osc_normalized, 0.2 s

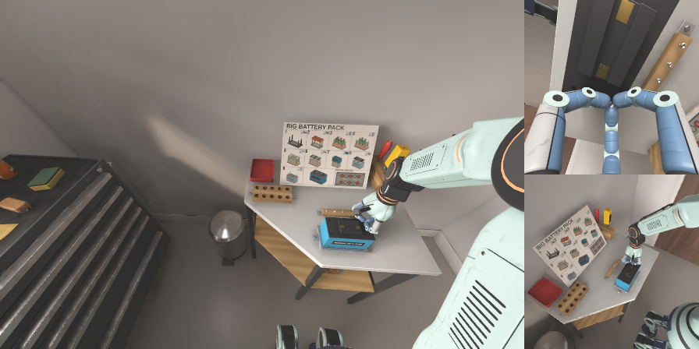R 395 -135 99, 0 0 -100, 99 -14 0, 6, tips 0 -11 132, 10 5 133, -10 5 132. Base. Camera 54 215 682, 69 5 -72, 7 -100 0

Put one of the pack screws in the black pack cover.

[0.001, 0.000, -0.007, 0.000, 0.000, 0.000, 0.94, 0.000, 0.000, 0.000, 0.010, 0.000, 0.005, -0.004, 0.005, 0.009, 0.000, 0.000, 0.000]
